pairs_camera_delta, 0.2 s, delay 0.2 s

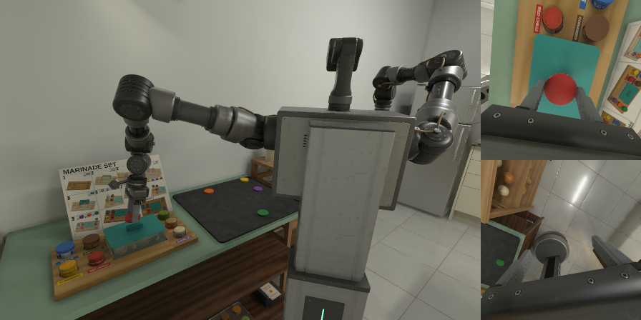R 678 -122 1194, -3 95 30, 98 9 -20, 110. L -413 212 919, -20 97 17, -60 -25 76, 56. Base. Camera 1402, 3 -95 -30

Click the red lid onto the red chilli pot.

L: position x=-59 y=+11 z=-88 rotation rx=+0.3 ry=-7.8 rz=-2.3 grip=-12 | base forward=+0 left=+0 turn_left=+0.0
